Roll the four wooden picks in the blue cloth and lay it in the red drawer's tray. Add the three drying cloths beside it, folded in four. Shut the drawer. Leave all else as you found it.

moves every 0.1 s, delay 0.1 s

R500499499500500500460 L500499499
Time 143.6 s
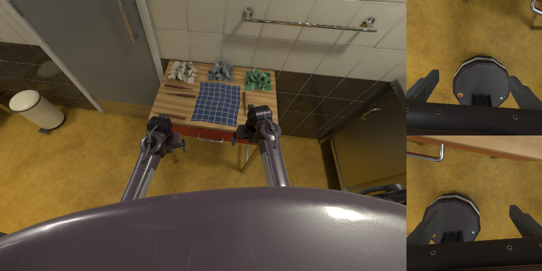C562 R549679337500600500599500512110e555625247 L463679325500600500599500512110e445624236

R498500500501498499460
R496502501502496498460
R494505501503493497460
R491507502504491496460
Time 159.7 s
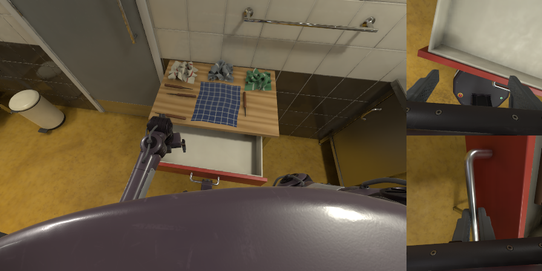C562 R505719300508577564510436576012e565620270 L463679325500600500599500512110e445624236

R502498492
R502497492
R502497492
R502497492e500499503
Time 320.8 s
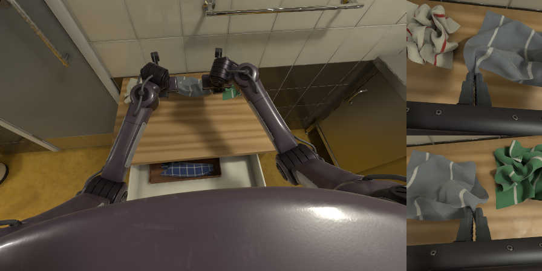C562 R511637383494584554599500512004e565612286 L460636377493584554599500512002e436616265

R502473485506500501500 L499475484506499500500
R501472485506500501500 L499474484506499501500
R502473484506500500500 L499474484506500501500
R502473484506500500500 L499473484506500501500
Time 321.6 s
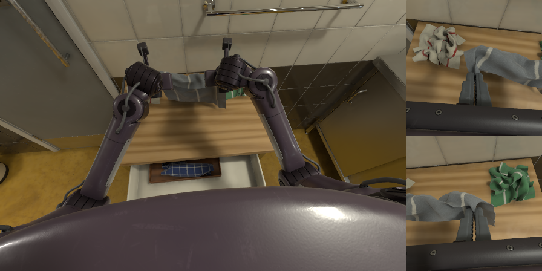C562 R513613370492572568599500512004e566617276 L460613364492573568599500512002e425617257

R503474483506500501500 L500475482506500501500
R503474482505500501500 L500475482505500500500
R503475481504500500500e486504492 L501475481504500500500
R503475481505500500500e486504492 L501476481504500501500
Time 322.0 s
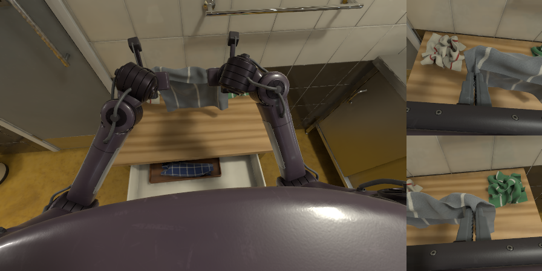C562 R514602362491567574599500512004e563619272 L460602356491567574599500512002e419616256

R503476481505500501500e487504492 L501476481505500501500
R503476481504500501500e487503492 L501475481505500500500
R503475481504500500500e488502493 L501475481504500500500
R503477482504500500500e489502495 L501477483504500501500
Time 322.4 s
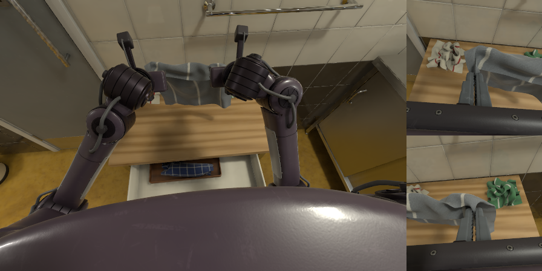C562 R516592354490561578599500512004e557621267 L460591348491562578599500512002e413613256

R503480484504500500500e490502496 L501480485504500501500
R503484488503500500500 L501485488
R502489491502500500500 L501489491502500500500
R501494495 L501493495
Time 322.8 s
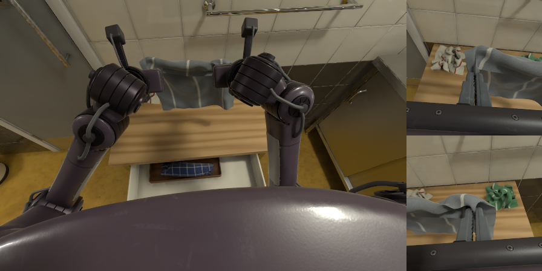C562 R517585349490558581599500512004e553622266 L461584343491558581599500512002e411612257

hold
hold
hold
hold
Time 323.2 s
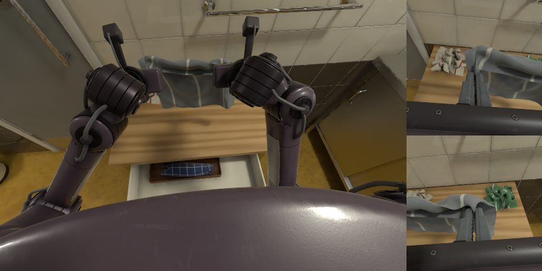C562 R517584349490557581599500512004e553622266 L461584342491558581599500512002e411611258

hold
hold
hold
hold
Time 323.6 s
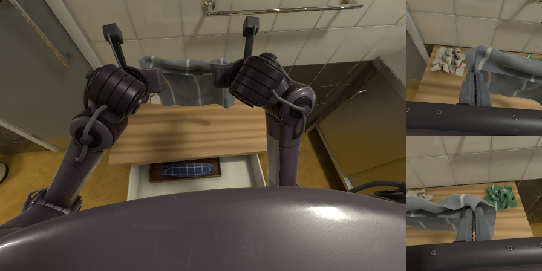C562 R517584349490557581599500512004e553622266 L461584342491558581599500512002e411611258

hold
hold
hold
hold
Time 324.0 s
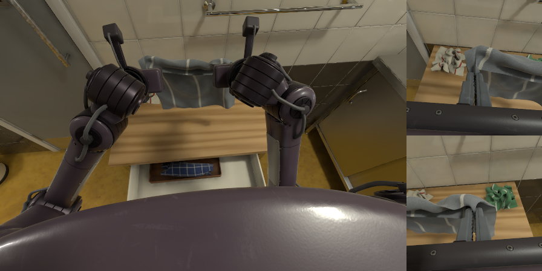C562 R517584349490557581599500512004e553622266 L461584342491558581599500512002e411611258

hold
hold
hold
hold
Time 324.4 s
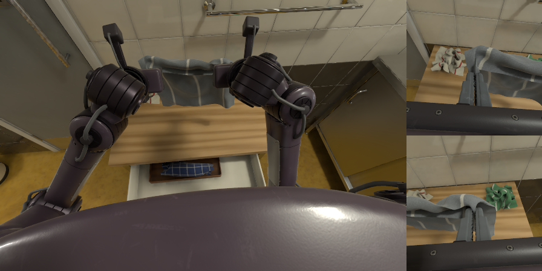C562 R517584349490557581599500512004e553622266 L461584342491558581599500512002e411611258

hold
hold
hold
hold
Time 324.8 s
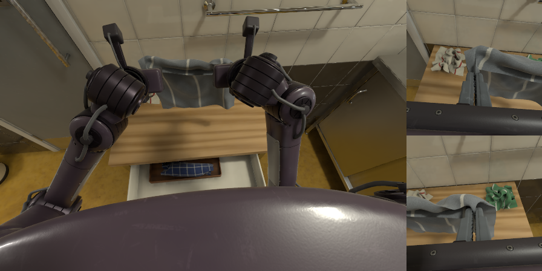C562 R517584349490557581599500512004e553622266 L461584342491558581599500512002e411611258

R500502497499500500500 L499502497499499500500
R500505495498500500500 L498506495497499500500
R499509493496500500500 L497510492496500500500
R498512492494500500500 L496512491495500499500
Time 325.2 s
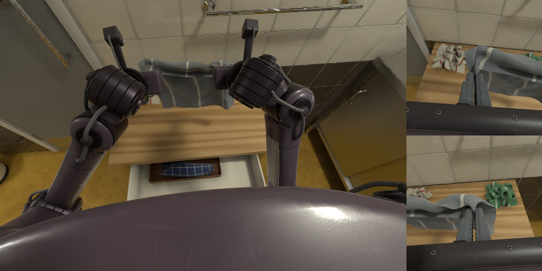C562 R516587347490560579599500512004e552622263 L460587340490561579599500512002e411613255

R498515490493500499500 L495514490493500499500
R498516489493500499500 L494516489492500499500
R498516489493500499500 L494516488493499499500
R499516489493501499500 L494516488493499500500
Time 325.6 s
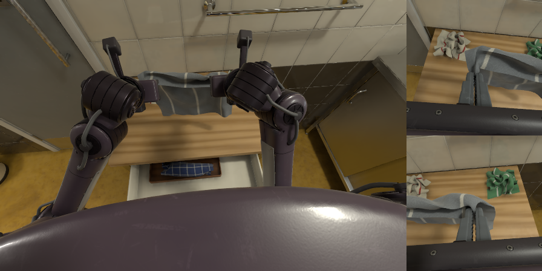C562 R515594343491569572599500512004e549623259 L457594336491569572599500512002e416617249

R498515490493500499500 L494515489493500500500
R498513491493500499500 L496513490494500499500
R499510493495500500500 L497510492495500499500
R500507495497500500500 L498507495497500500500
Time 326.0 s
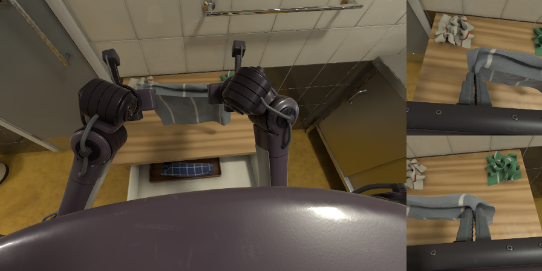C562 R514600340492575565599500512004e546623255 L455600332492576565599500512002e419619244

R501503497e495499498 L499503497
hold
hold
hold
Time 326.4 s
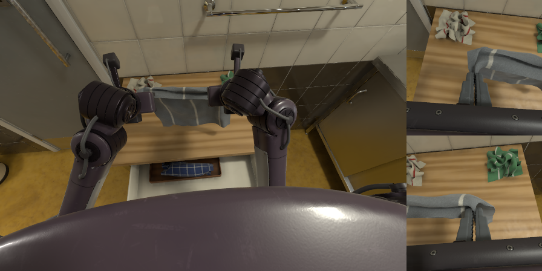C562 R514601339492576564599500512004e545623254 L455601332492576564599500512002e419619243

hold
hold
L501499499
hold
L501499499
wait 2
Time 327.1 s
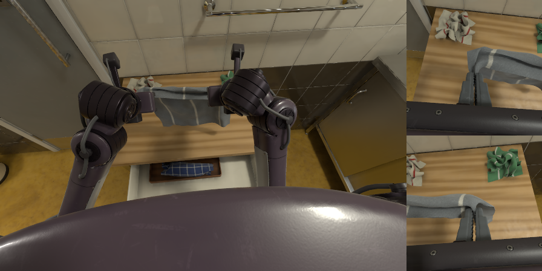C562 R514601339492576564599500512004e545623254 L455601332492576564599500512002e419619243

R501503499499500500500 L501503499499500500500
R501508498498500500500 L500507498498500500500
R501512498498500500500 L500512498497500500500
R501515498497500499500 L501515498497500499500
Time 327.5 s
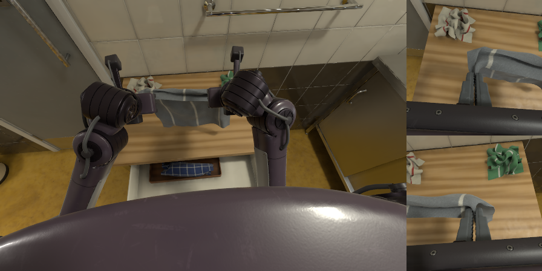C562 R515604339492578562599500512004e547624253 L455604332492578562599500512002e420620241

R501518498496500499500 L501518498497500499500
R500520499496500500500 L500520499496500500500
R500518505497500500500 L499518505496500500500
R500516511497500500500 L499516510497499499500
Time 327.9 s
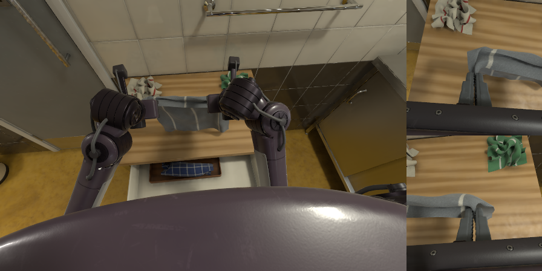C562 R514613340493581558599500512004e550624252 L455613333493582557599500512002e422621238

R499514514497500500500 L499514514498499499500
R499513514497500500500 L499513515498500500500
R499512514498500500500 L498512514497500500500
R499512514498500500500 L499512514498500500500
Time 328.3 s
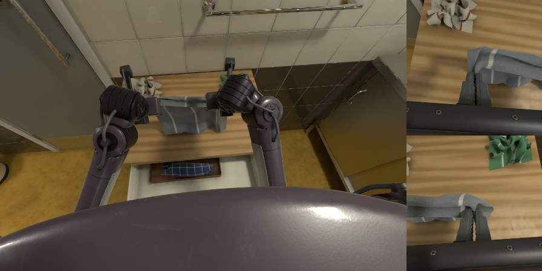C562 R514619346493584554599500512004e550624256 L454619339494584554599500512002e426622240

R499512514498500500500 L499512514498500500500
R499513514498500500500 L498512514498500500500
R499513515498500499500 L499513514498500500500
R499513515497500499500 L499513514498500500500
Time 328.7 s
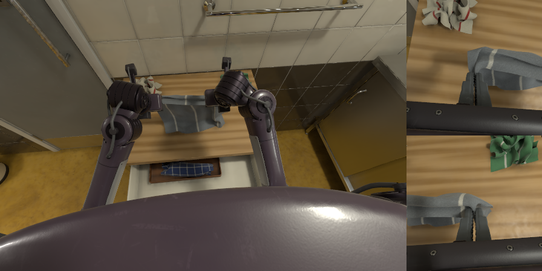C562 R513625353494586551599500512004e552623261 L453625346494586551599500512002e430622244

R498512514497500500500 L498512515497500500500
R498512514498500500500 L498513514497500499500
R499512514498500500500 L499512514498500499500
R499512514498500500500 L499512514498500500500
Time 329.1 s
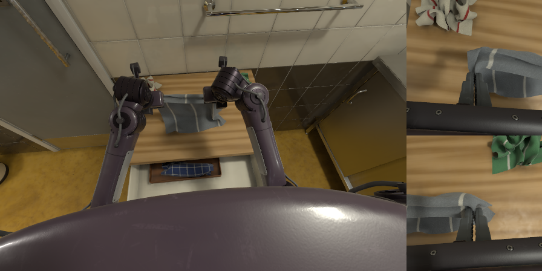C562 R512631360495588547599500511004e552621267 L452631353495588547599499512002e435622248

R499512514498500500500 L498512514498500500500
R499512515498500500500 L498512514498500500500
R499513514497500500500 L499513514498500500500
R499513514 L498512514498499500500
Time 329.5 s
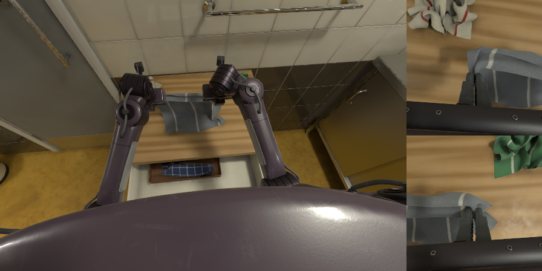C562 R511637367495590543599500511004e553619273 L451637360495590543599500512002e438621253

R499512514498500500500 L498512514498499500500
R499512514497499500500 L499512515498500499500
R498511515 L499512515497500499500
R498510515498500500500 L498511515498500500500
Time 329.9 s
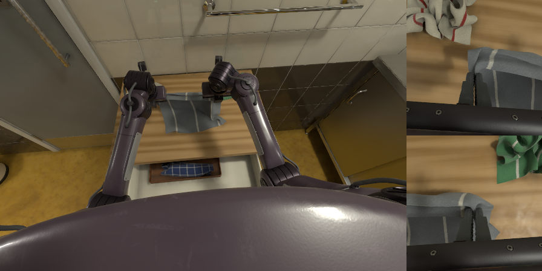C562 R510643374495592540599500512004e554617279 L451643367496592539599500512002e441619259

R499509514 L498509514499500500500
R498508512499500500500 L498508511499500500500
R499506509499500499500 L499506509499500500500
R500504506 L500504506499500500500
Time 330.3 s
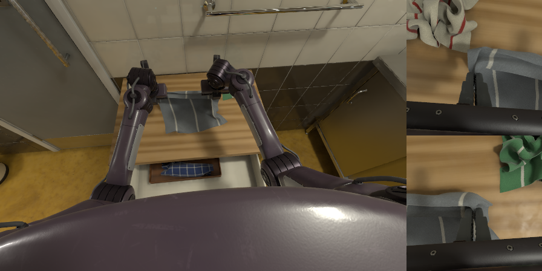C562 R510647380496593537599500512004e554613284 L450647372496593537599500512002e442617264

L500501502
hold
hold
R500499499
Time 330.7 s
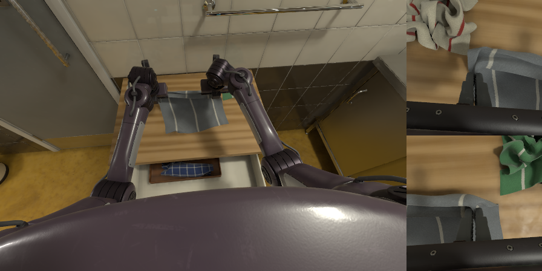C562 R510648381496593537599500512004e554613285 L450648373496593537599500512002e442617265

hold
hold
R500499499 L499500500
R499499499
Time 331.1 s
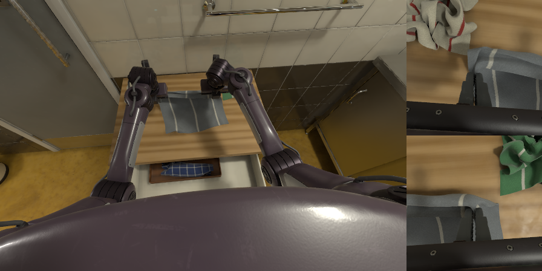C562 R510648381496593537599500512004e554613285 L449648373496593537599500512002e442617265

hold
hold
hold
R502498497499500500500 L501498495
R503496494 L502497492499500500500
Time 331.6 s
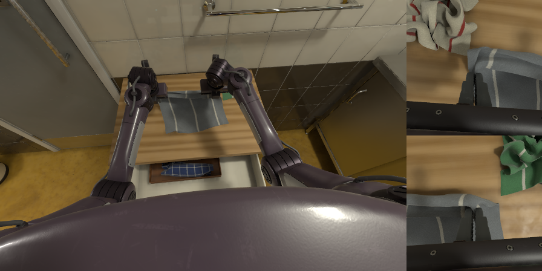C562 R509648381496593537599500512004e554613285 L449648373496593537599500512002e442617264

R504495490499499500500 L504495488499501500500
R505494487499498499500 L506494484499501500500
R506494485498498499500 L507494482499501501500
R507495485 L507494481498501501500
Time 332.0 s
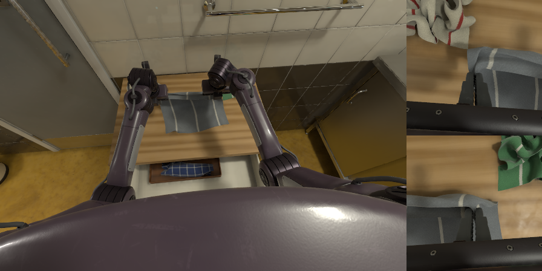C562 R511646376496593535599499514004e552615281 L451646368496593536599500511002e442619260

R507499484498499499500 L506496481498501500500
R506503484498498499500 L507500480498502500500
R505507485499498499500 L507505480
R505509486499498499500 L506509481499500500500
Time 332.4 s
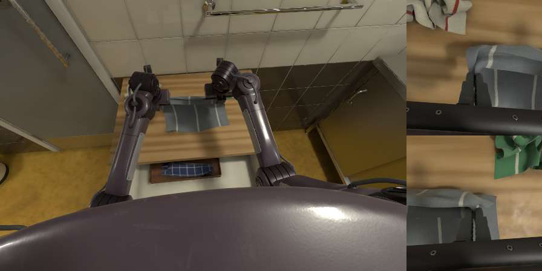C562 R514646370496594533599499516004e551618275 L455645359496594533600501508002e441621255

R505510487498498499500 L506510482499500500500
R504511487 L506510483499501500500
R504512488499498500500 L505512483498501500500
R504512489 L505512483
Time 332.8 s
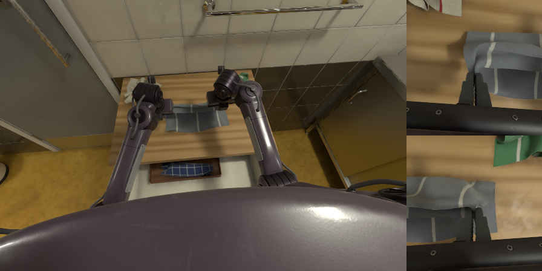C562 R516651365496595531598498519004e553620270 L457650352496595532600501507002e440622248

R504512489 L505513485
R504513490e511501498 L505514486
R503513491e511500499 L504514488
R503511493 L503513490
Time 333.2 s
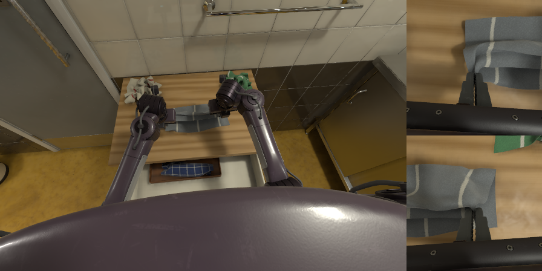C562 R518657361496595531598498520004e557621268 L460656346496595531600502507002e438623243

R501508494 L503510492
R501505495 L502507494
R501503497
L500501498
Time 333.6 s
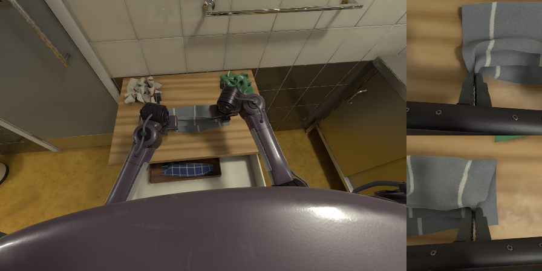C562 R519661359496595531598498520004e560621266 L461661343496595531600502507002e437624240

hold
hold
R501500498500499499500 L501501498
R503502496 L503503497
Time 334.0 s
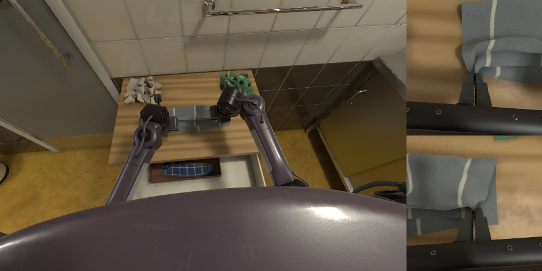C562 R519661358496595530598498520004e560621266 L461661343496595531600502507002e437624240

R504505494 L504504495
R505506493 L505505494
R505505494 L505505495500501500500
R503503496 L504504496
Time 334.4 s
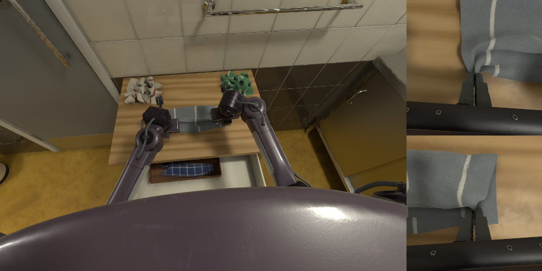C562 R521664356496595530598497521004e563622264 L463663341496595531600502507002e437624239

R502501498
hold
R500500499
L500500499
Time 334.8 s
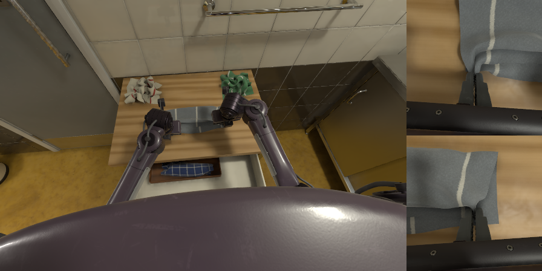C562 R521664356496595530598497521004e563622264 L463664341496595531600502506002e437624239

R501499499500500499530 L500500499500500500532
R504499499 L499500499500499500500
R506500500501501500500 L498500499
R505500499
R502500499500500500500 L499499498
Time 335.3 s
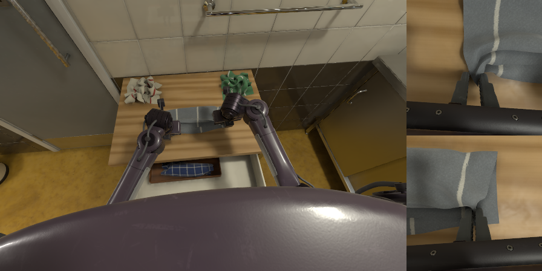C562 R523664356497595531598497520017e565622263 L463665341496595531600502507030e436624238

hold
hold
hold
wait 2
R501493497 L500493497
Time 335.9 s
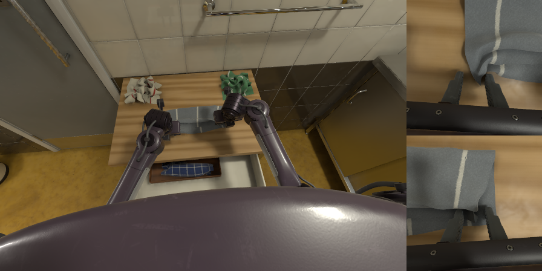C562 R523665356497595531598497520034e564622264 L463665340496595531600502507034e436624238

R502485495500499500500 L500486495
R503479496500497500500 L501481492
R504475499499495499500 L501478490499499500500
R505474503498493497500 L502477491498498499500
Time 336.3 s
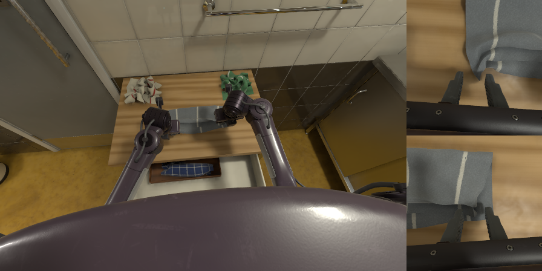C562 R524658355496595531597497523034e555623261 L463658338496595530600502508034e435624238

R505475506498492497500 L504477492498497499500
R505479506499492497500 L505480493498497499500
R504484505499493497500 L504485494499498499500
R502491502 L502491496
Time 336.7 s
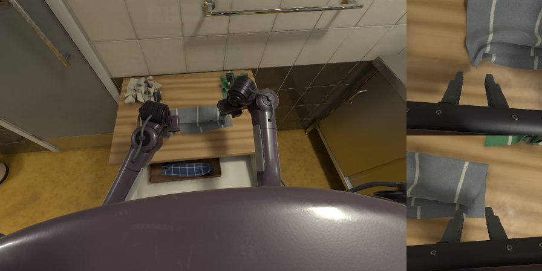C562 R527648357496596528594493535034e543621265 L465649335497596528599500511034e435624239

hold
hold
hold
hold
R500499499 Le509501499
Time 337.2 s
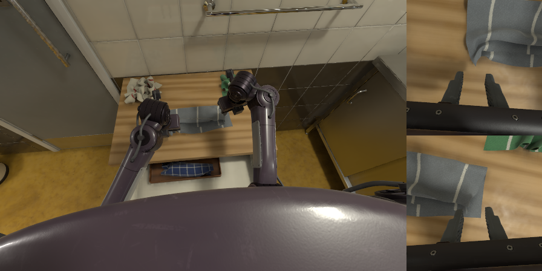C562 R527647358497596527593493536034e542621265 L465648334497596528599500512034e435624239

Le513502498
Le513501498
Le512500500
Le513500501
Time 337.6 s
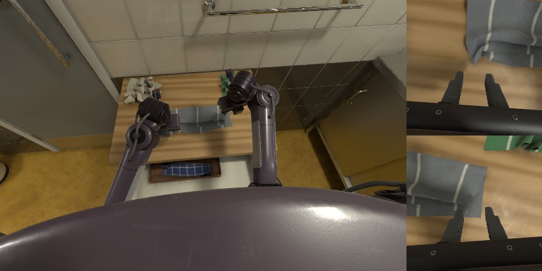C562 R527647358497596527593493536034e542620266 L465648334497596528599500512034e440624238

Le513501502
R500500499500501500504 L500499499500500500495
R498499499500504501500 L497499500
R496500500499507502500 L494499501
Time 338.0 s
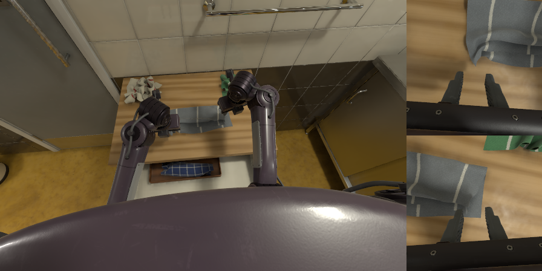C562 R527647358497596527594493535034e543621265 L465648334497596528599500512034e443624238

R495501500499510502500 L492499502
R494501500499514502500 L490499502
R493501499498516502500 L488499503
R492501500498517503500 L487499503
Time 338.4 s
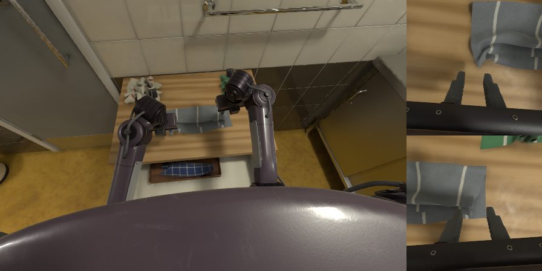C562 R524647358498597526598496521038e544621266 L461648335497596527599500512029e444624238

R491501500498517503500 L487498503
R492501500498517503500 L487498503
R492501500498517503500 L487498503501500500500
R492501500498517504500 L487498504
